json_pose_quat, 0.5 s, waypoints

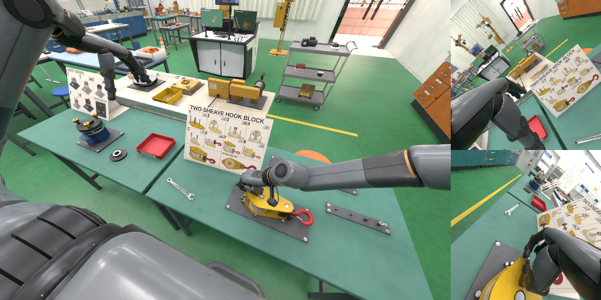R 432 63 870, -1 0 -100, 22 98 0, 4, tips 16 30 107, 25 57 109, 6 45 65, -13 41 57. L 405 451 1246, 0 0 -100, -100 0 0, 96, tips 17 13 122, 29 -106 123, 6 -107 125, -18 -107 121. Base. Camera 123 32 1436, 63 27 -73, 40 -92 0
{"right": {"position": [0.432, 0.063, 0.870], "rotation": [0.003, -0.111, -0.994, 0.002], "gripper": 0.004, "thumb": [0.016, 0.030, 0.107], "index": [0.025, 0.057, 0.109], "middle": [0.006, 0.045, 0.065], "ring": [-0.013, 0.041, 0.057]}, "left": {"position": [0.405, 0.451, 1.246], "rotation": [0.000, 0.707, -0.707, 0.000], "gripper": 0.096, "thumb": [0.017, 0.013, 0.122], "index": [0.029, -0.106, 0.123], "middle": [0.006, -0.107, 0.125], "ring": [-0.018, -0.107, 0.121]}, "base": [0.000, 0.000, 0.000]}

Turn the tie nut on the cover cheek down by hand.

{"right": {"position": [0.431, 0.066, 0.871], "rotation": [0.002, 0.393, -0.920, -0.002], "gripper": 0.014, "thumb": [0.017, 0.025, 0.108], "index": [0.026, 0.066, 0.109], "middle": [0.006, 0.043, 0.072], "ring": [-0.013, 0.040, 0.065]}}
